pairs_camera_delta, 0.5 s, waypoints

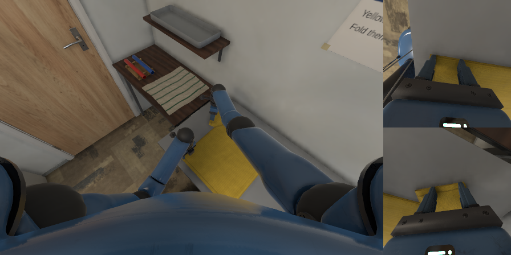R 142 -84 981, 0 50 87, 26 -84 48, 53. L -28 148 846, -1 50 87, 73 -59 34, 53. Base. Head 0 60. Camera 821, 0 -50 -87

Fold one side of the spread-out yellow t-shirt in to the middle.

R: position x=+0 y=+3 z=+3 grip=-10 | L: position x=+2 y=-1 z=+3 rotation rx=-0.1 ry=-0.1 rz=+0.0 grip=-10 | base forward=+0 left=+0 turn_left=+0.0
